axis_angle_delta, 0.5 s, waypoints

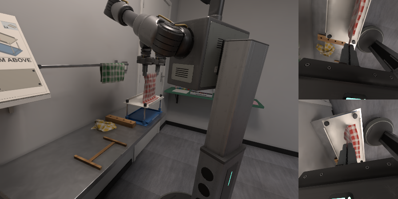R 592 -138 357, 2 5 -100, -87 -48 -4, 2. L 477 69 370, 9 -7 -99, -87 -49 -5, 2. Base. Camera -382 667 487, 76 -58 -28, -59 -81 7

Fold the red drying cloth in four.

right position: 2.5 1.4 -2.5; rotation: -0.88 -0.38 -0.30 0.1; gripper: 0.3
left position: 2.4 1.4 -2.6; rotation: -0.47 -0.86 -0.20 0.1; gripper: 0.3
base: 0.0 0.0 0.0
